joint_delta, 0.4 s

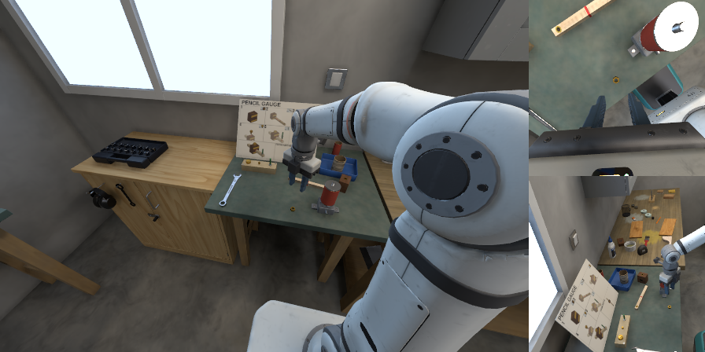R joints -20 6 109 0 65 -125, 462 141 138, 0 -1 -100, -58 -82 1, 36. Torso joints 398. Camera 6 167 558, 74 15 -65, 20 -98 0

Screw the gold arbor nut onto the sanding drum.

R500549575503375500500
